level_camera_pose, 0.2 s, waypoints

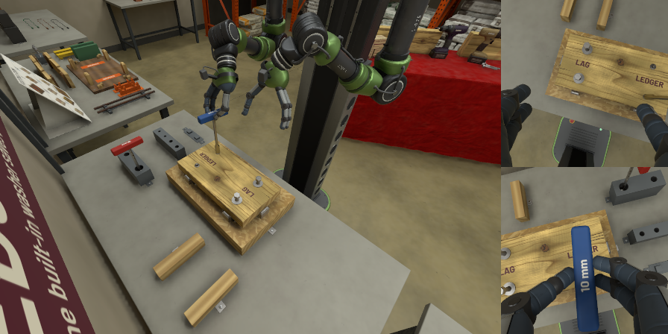R -117 432 649, -37 89 -27, -59 0 81, 18, tips 0 -18 145, 12 17 146, -12 17 146. L 48 386 564, -18 91 -37, -83 7 56, 120, tips 0 69 145, 12 -68 147, -12 -68 147. Base. Camera 1525, 1 73 68, 100 -2 0
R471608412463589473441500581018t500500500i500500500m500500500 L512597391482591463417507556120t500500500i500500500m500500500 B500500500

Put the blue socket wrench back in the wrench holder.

R471605412463589473441500581003t500509497i500494498m500494498 L512597391482591463417506556120t500500501
